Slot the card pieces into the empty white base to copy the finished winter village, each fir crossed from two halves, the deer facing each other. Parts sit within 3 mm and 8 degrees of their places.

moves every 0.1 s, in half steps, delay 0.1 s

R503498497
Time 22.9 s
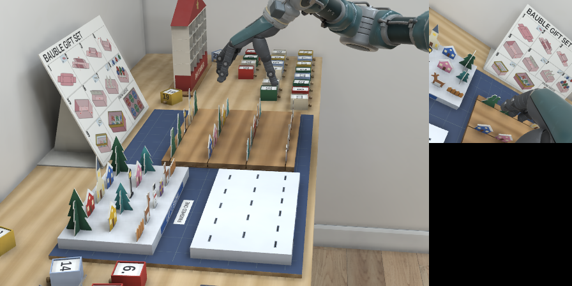C523 R515604582500600499405500533096t515488623i521606624m504606625r487607622l472604602e587590633

B498497503
B493489510
R501500498 B486476521
B479464531
B474455539
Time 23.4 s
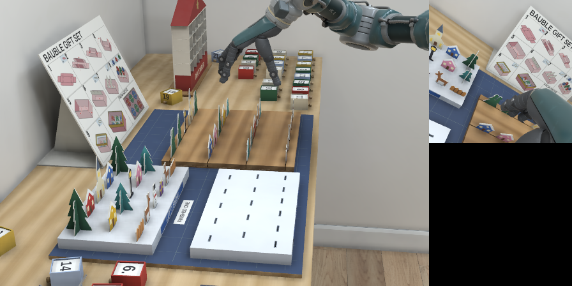C523 R517604582500600500404500529096t515488623i521606624m504606625r487607622l472604602e588590635

B471451543
B471450545
B473452542
B476458538
B481467530
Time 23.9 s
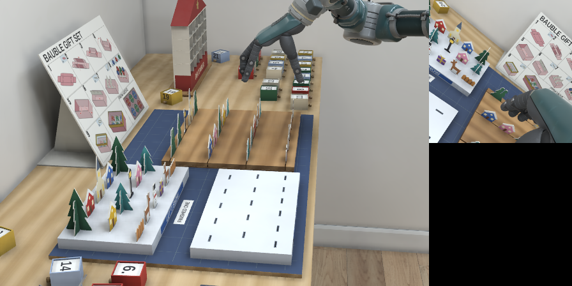C523 R529604585500600499401500515096t515488623i521606624m504606625r487607622l472604602e591590647

B487478521
B494490509
hold
hold
R503498497
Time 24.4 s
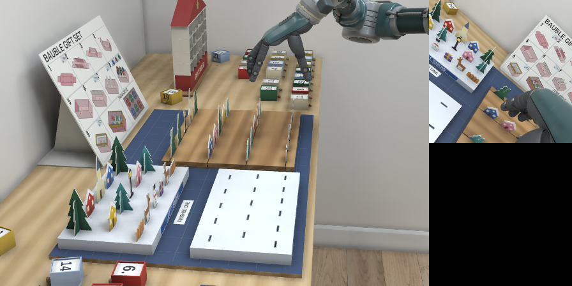C523 R533604586500600499400500510096t515488623i521606624m504606625r487607622l472604602e591590651

hold
hold
hold
hold
hold
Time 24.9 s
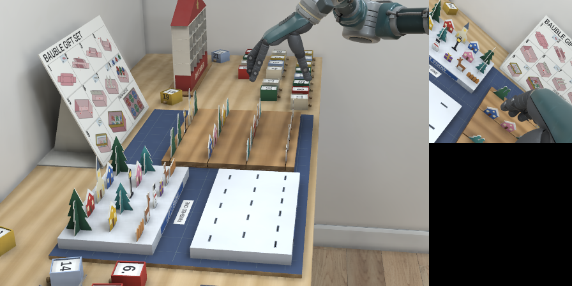C523 R533604586500600499400500510096t515488623i521606624m504606625r487607622l472604602e592590652

Rm500499500
Ri498500500m500488501r500494501l500499500
Ri496500500m500457488r500467498l502482507
Ri495500500m502442464r502439474l505451500
Rm502457455r502445453l507438474
Ri498500500m502481466r504470452l505457454
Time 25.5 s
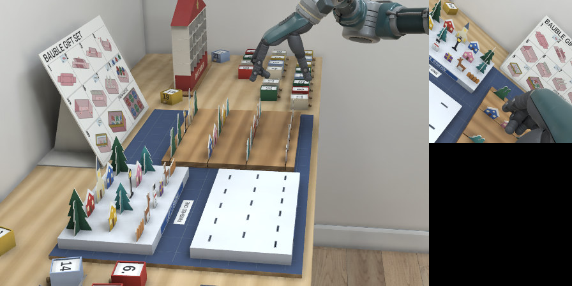C523 R533604586500600499400500510081t515488623i517606624m504562612r486569617l473582609e591590652

Rr502493474l503486462
Rm500498493r500499492l501500481
Rm500500495r500500495l501501493
Rr500501495
R504500495497500500500l500500498
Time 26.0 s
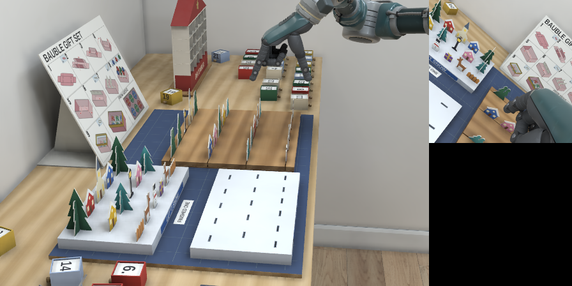C523 R533604586500600499400500510072t515488623i515605624m506543576r490539570l479539561e591590652

R506504490491500498500
R509508481484502497500e512502510
R512510474478502495500e514500512
R516510466471504494500e518500516
R520512459464504490500e521506515
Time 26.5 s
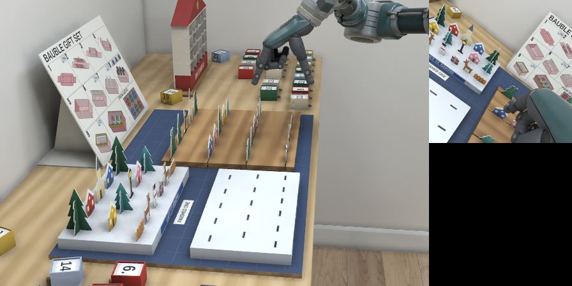C523 R534606583502599490401503511072t515488623i515606624m506544574r490540566l479539560e593591653

R525512453454508486500e527506518
R532508448448510481500e531504522
R537502445440514477500e536504523
R540492442434518472500e537506521
R541484440428522464500e542504525
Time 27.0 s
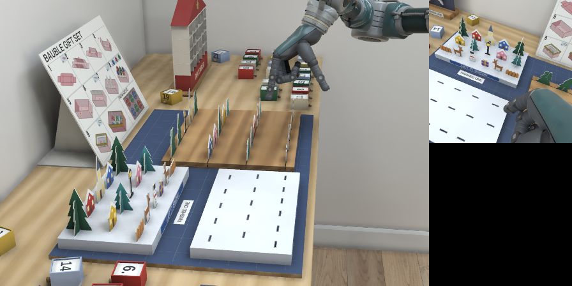C523 R541608570513586451403522513072t515488623i515606624m506544574r490540566l479539560e599591657

R541470440423526457500e540504521
R537454445418532451500e543502524
R531438452414534444500e544500522
R519422463409536434500e541500520
R502408476405538429500e537500516
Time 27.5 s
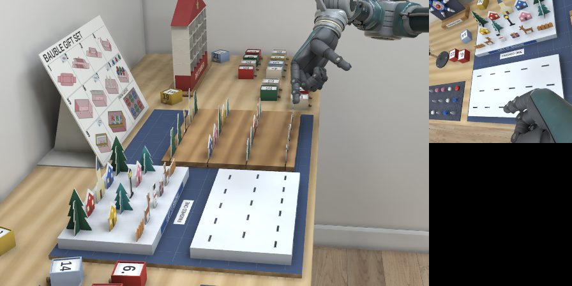C523 R551597554518530406423564505072t515488623i515606624m506544574r490540566l479539560e608592662

R484398491402540424500e534498516
R468396512398540420500e531498511
R452402535394540414500e531498513
R438412557393540410500e528500511
R426428576391538409500e523498510
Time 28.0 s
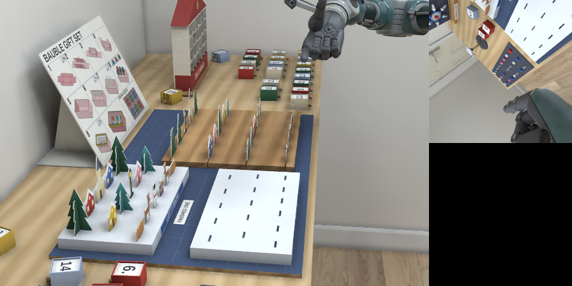C523 R544569555476449418474585455072t515488623i515606624m506544574r490540566l479539559e616591666

R422446591389536412500
R417466603387536413500
R419484610386536418500
R425506612386536420500e501504498
R436530608388538425500e498502499
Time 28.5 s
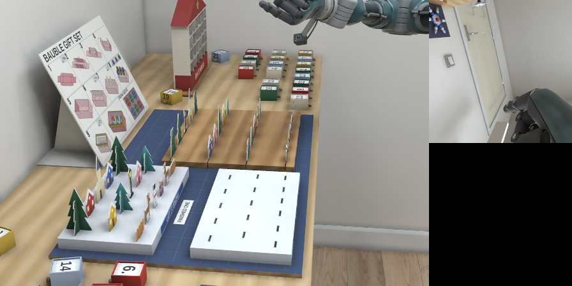C523 R521557582414450492497520402072t515488623i515606624m506544574r490540566l479539559e619591667

R450550604391538430500e500500500
R464568593396540434500
R479580582400542438500
R495586567406542440500e497506497
R510590556415542442500e498498499
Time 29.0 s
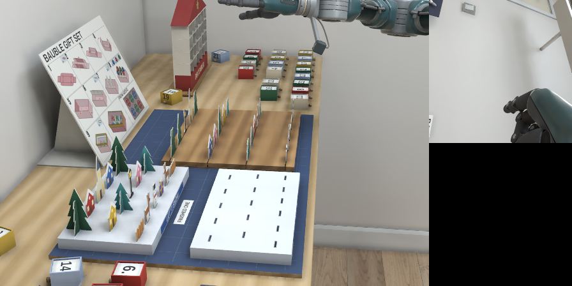C523 R508574609411526536455448427072t515488623i515606624m506544574r490540566l479539559e619592667

R522586545424544447500e499494502
R532582533432544450500
R537574524441542455500
R542566515449538458500
R543558511456536462500
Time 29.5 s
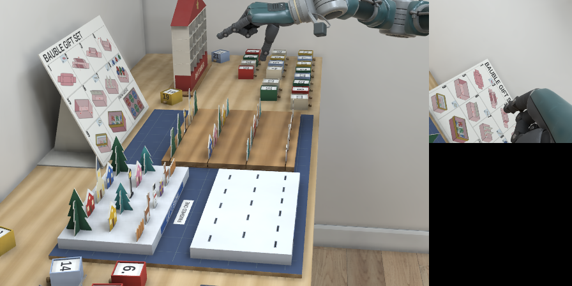C523 R515598620449582526414451487072t515488623i515606624m506544574r490540566l479539559e618592667

R543548505463534466500
R538538501471528470500
R535530499478524473500
R530522499484520478500
R523516498489514485500e502494501
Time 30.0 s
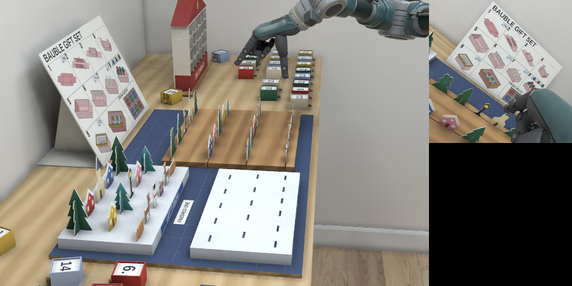C523 R526611621481598507405480523072t515488623i515606624m506544574r490540566l479539559e617593666

R515510497492508491500
R510504498
R505500497498502499500
hold
hold
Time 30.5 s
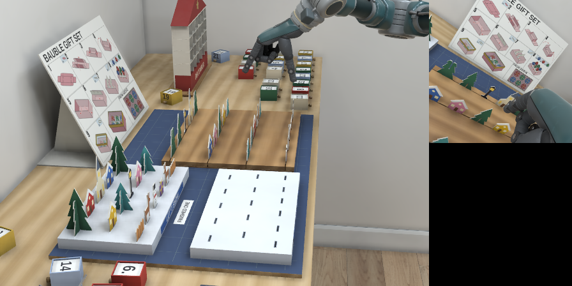C523 R529613621489599502406489531072t515488623i515606624m506544574r490540566l479539559e618592666

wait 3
R503498497
hold
hold
R501498496
hold
hold
R495510509t500505501i500495501
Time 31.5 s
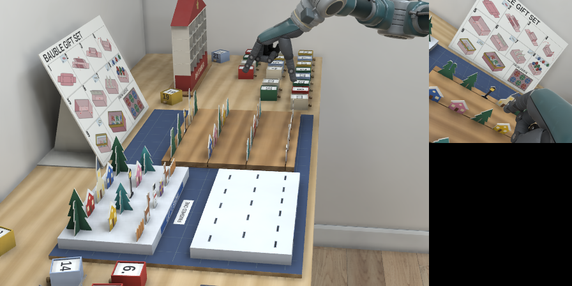C523 R529613621489599502406489531072t515488623i515606624m506544574r490540566l479539559e617592666

R489522519t500511502i500490502
R481540531t500511501i500488501
R474552536t500513500i500487500
R476568534t500510500i500489500
R481572528t500511500i500488500
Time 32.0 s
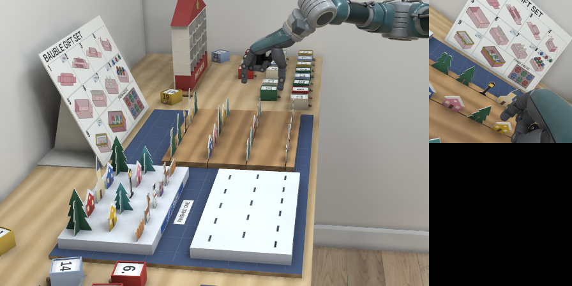C523 R525622627489599502406489531049t515503625i516589625m506544574r490540566l479539559e619594667

R488564516t500512500i500488500
R496546507502500501500t500511500i500488500
R500526500t500510500i500488500
R501508498t500509500i500488500
Rt500509500i500495500
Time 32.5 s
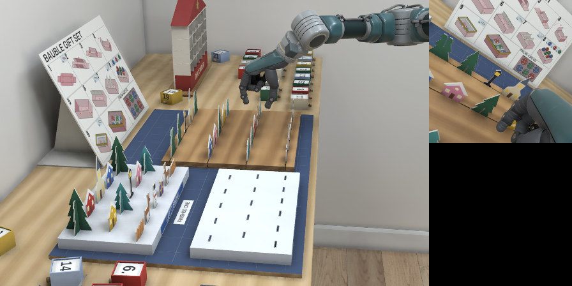C523 R522635631489599503406489531023t515519625i516571626m506544574r490540566l479539559e622598666

Ri500497500
Rt501510498i501488497m500500499r500500499l500500499
Rt500502500i500497500m500500501r499500500l501500500
Rt500507498i500494498m500499500l501500500
Rt501520494i502484494m500500498r500500498l500500498
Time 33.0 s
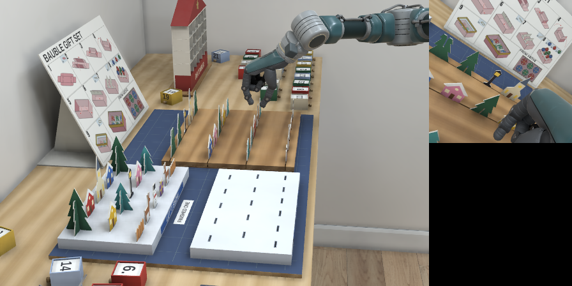C523 R522634631489599503406489531008t516529624i516561625m506544574r490540566l479539559e622598666

Rt499500501i499503501m501500500r501500500l500500501
Rt499494502m500500501r500500501l500500501
Rr500500501
hold
hold
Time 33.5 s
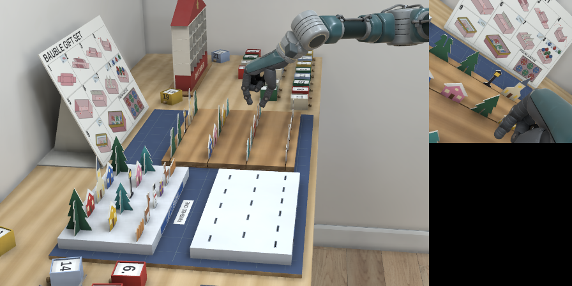C523 R522634631489599503406489531008t515530624i515563626m506543574r490540566l479539560e622598666

R498524499498500499500t500505500i500496500
R497546500t500506500i500495500
R497552500i500494500
R498536499500498500500t500505500i501494500
R501520498t500504500i501494500
R503508497t500504500i501494500
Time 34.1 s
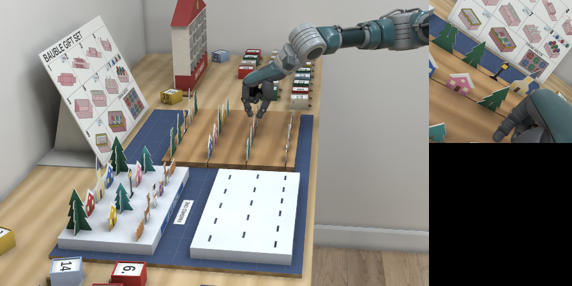C523 R521643631490599502406490531000t515536624i516557626m506543574r490540566l479539560e622601666

Rt500504500
Rt500502500
Rt501504498i501494498m500500499l500500499
Rt501509496i501490496m500500497r500500497l500500497
Rt502510496i502489496l501500497
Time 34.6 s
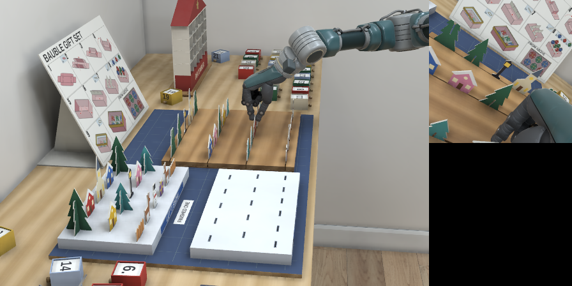C523 R521644631490599502405490531000t515539625i517553626m506543574r490540566l479539560e622601666

R501488498m500500497r500500497
R503470497m500500497r500500497l501501498
R499446489t501510497m500500497l501500498
R495428472m500500497r500500497l500500498e476482498
R489424446m500500497r500500497l500500498
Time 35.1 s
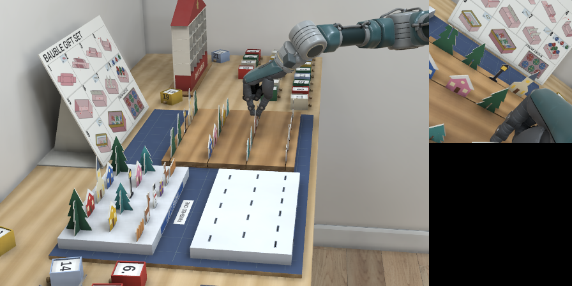C523 R521639631490599502405490531000t515539624i518551626m506543569r490540561l479540555e622600666

R482436416
R478460394t502510497m500500497r500501497l500501498
R476478384
R476492381
R474500380m500501498r499501499l500501499e414518434
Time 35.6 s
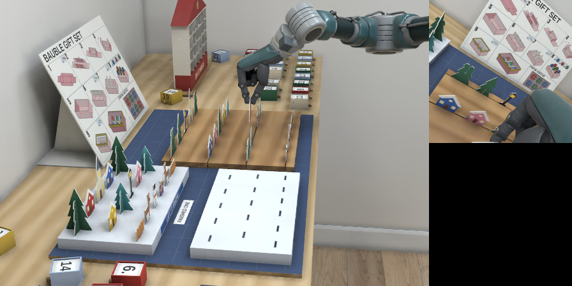C523 R517626610490599502405490531000t515540624i518552626m506544565r490541557l479540552e605602658

R474506380502502501500e418518427
R474508383e423514423
R476510381m500501499r500502499e429514417
R476510381e434510414
R476510381
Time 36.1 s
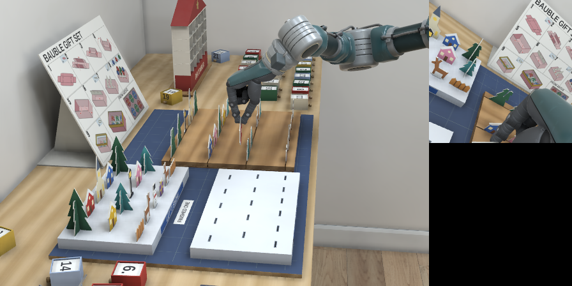C523 R511627581490599502406489532000t515540624i518552626m506545563r490542556l478541552e584606639

R476508381
R476510381
R476510381
R474510383502500501500e463492399
R474510383e467486395
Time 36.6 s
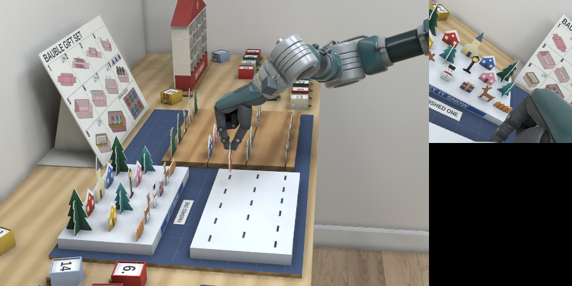C523 R504630551490599502406490531000t515540624i518552626m506545562r490543556l478541551e571608614

R476512384e475486394
R476514390e483486398
R481516409e485476419
R487520436e489472446
R493516465e492476472
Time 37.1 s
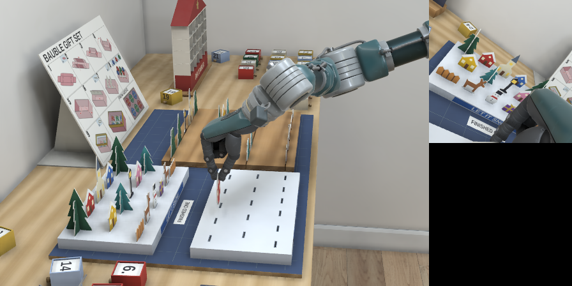C523 R499634524490599503406489531000t515540624i518552626m506545562r490543556l478541551e565603589

R499508486
hold
Rt503510496i501491496l500500499
hold
hold
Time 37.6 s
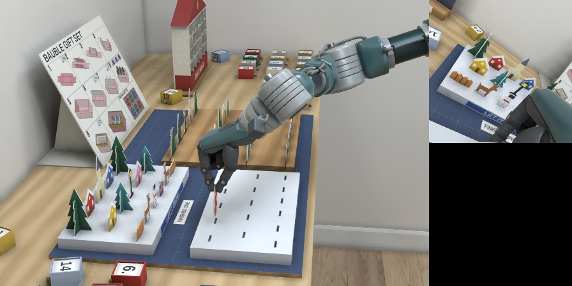C523 R498636519490599503406489531000t515540624i518552626m506545562r490543556l478542551e564600585

hold
R502500501
hold
hold
R503500500
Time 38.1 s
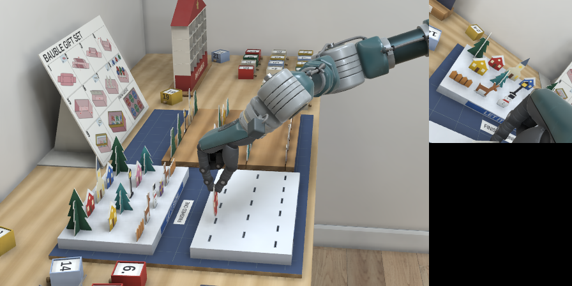C523 R497636519490599503406489531000t516540624i517552625m506545562r490543556l478541551e564600585

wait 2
R503510500500500503500
R503518500500500506500e499500504
R503520500502500504500e499494507
R501510498e497488503
R501510498e497490500
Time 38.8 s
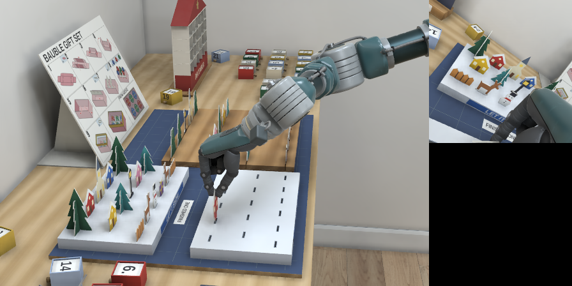C523 R498639519487599503406487531000t516540624i517552625m506545562r490543556l478541551e564600586

R503512500e497490503
R502512501e499492504
R503512500e499492502
R501508498
hold
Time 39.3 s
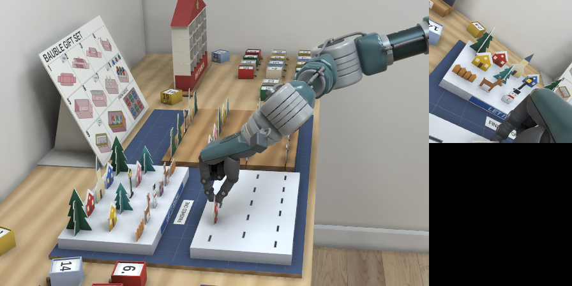C523 R498642519487599503406487531000t516540624i517552625m506545562r490543556l478541551e564598587

hold
hold
Rt501505499i500495499
R503498500t500501500i500499500
Rt500499500i500501500
Rt500498499i500501499
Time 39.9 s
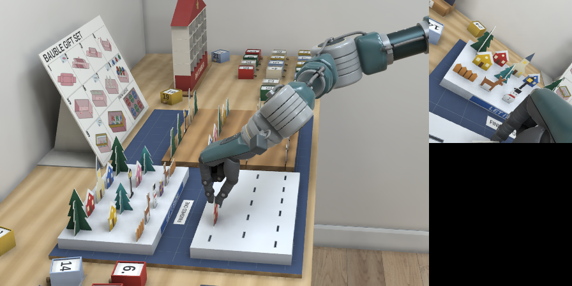C523 R498642519487599504406487531000t515540624i517553626m506545562r490543556l478541551e563598587

Rt501499499i500504500
Rt501499500i500505500
Rt500492500i498515499m500499504r500498504l500499503
Rt500490500i498519498m500498507r500499503
R501488498t500493500i498511498m500498507r500498507l501498506e497488500
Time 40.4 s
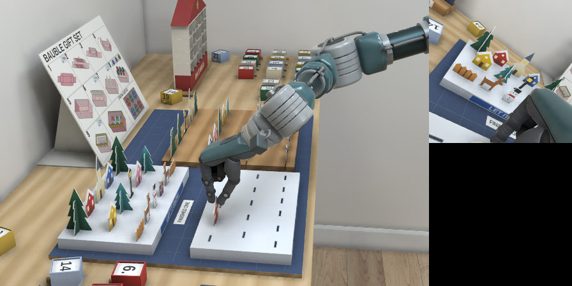C523 R498642519487599504406487531000t516535624i517555627m506545563r490543557l478541551e563598587

R501472498t500499500i499503500m500500504l501499503e493474499
R500456516m500501504r500500504
R499452547i500497501r500500502l500500502
R496458581i500498500m500500502r500500502l500500503
R492470604m500500502l500500502e510488596
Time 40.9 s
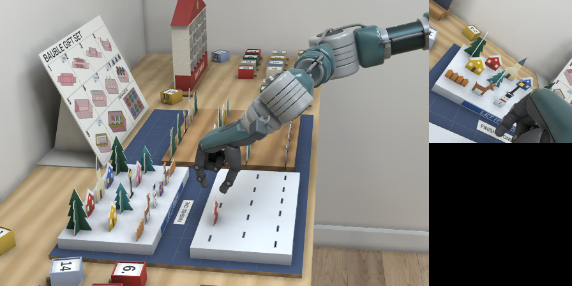C523 R497636523487599504406487531010t515529624i515566625m506544572r490541564l478539556e562593591

R492482617r500500502l501500502e516492601
R492488620e523492602
R493492618m500500501e528496596
R492494617498500499500e534496593
R492496617e539498589
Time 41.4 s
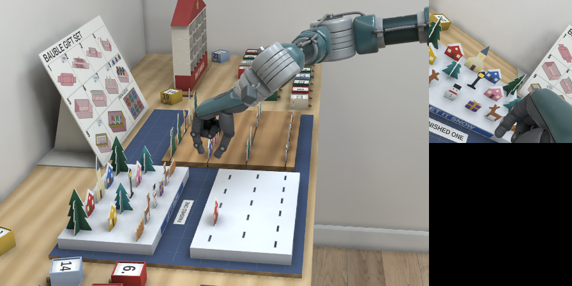C523 R494631551487599504406487531010t515529624i515564625m506544574r490541566l479539560e567591615

R492496617e542494583
R493496618
R492494617
R492496617
R490494618
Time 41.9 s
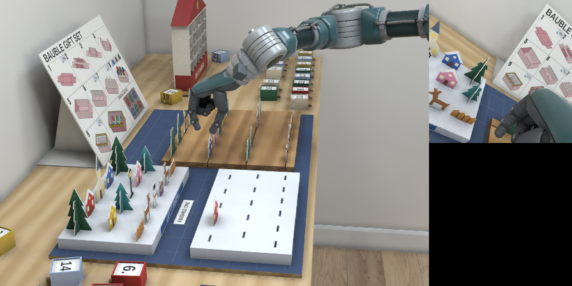C523 R491630581488599503406487531010t515529624i515564625m506544574r490541566l479539560e577590636

R492494620e545488555
R493494618
R492494617
R492494617
R492494617498500499500
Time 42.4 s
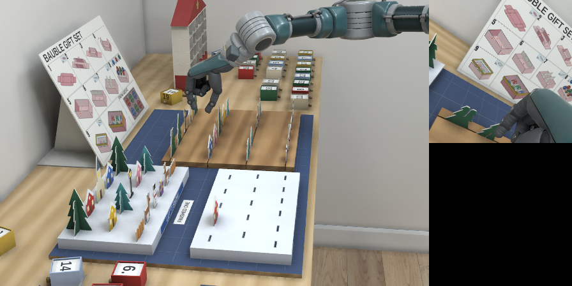C523 R488629612488599503406487531010t515529624i515564625m506544574r490541566l479539560e588588649

R493494618e530490526
R492494617e527492521
R492496617e521492515
R492500617e511494509
R493502618
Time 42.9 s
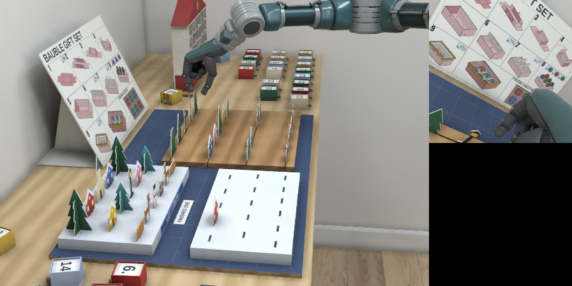C523 R485628642488599502406488531010t515529624i515564625m506544574r490541566l479539560e595586656

R493508613
R494518605
R493528584
R497534553
R500528524
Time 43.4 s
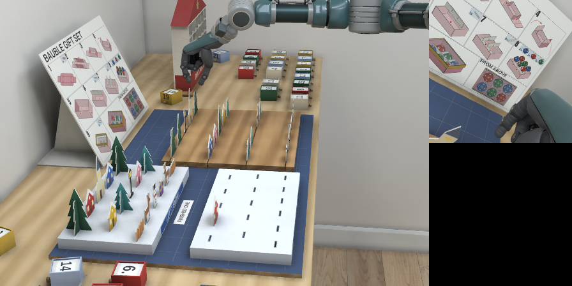C523 R482632669489599502406488531010t515529624i515564625m506544574r490541566l479539560e595587655

R502514507
hold
R503498497499500502500
hold
hold
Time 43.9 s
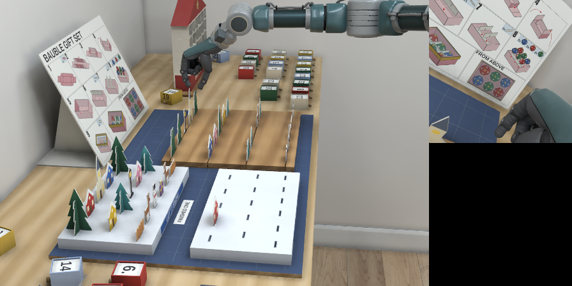C523 R482636673488599502406488531010t515529624i515564625m506544574r490541566l479539560e594588654

hold
hold
R502496494
R504496493
hold
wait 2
